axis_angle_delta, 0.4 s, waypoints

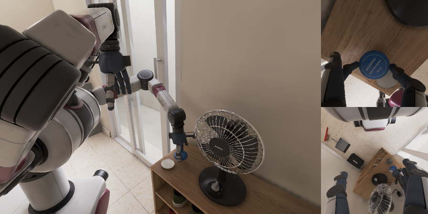R 459 -26 471, 0 0 -100, 0 100 0, 126, tips 0 -75 145, 23 74 147, 0 74 147, -23 74 147. L 694 163 59, 9 -2 -100, -25 -97 -1, 72, tips 0 45 145, 23 -86 142, 0 -44 146, -23 -77 145. Camera 623 -502 629, -4 92 -39, 100 2 -5

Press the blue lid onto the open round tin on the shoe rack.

right position: 0.1 0.0 -0.1
left position: -7.0 -1.9 0.5; rotation: -0.07 1.00 -0.07 0.4; gripper: 5.7; thumb: 0.0 -0.6 0.0; index: 0.0 -0.3 -0.2; middle: 0.0 1.0 0.0; ring: 0.0 -0.1 0.0
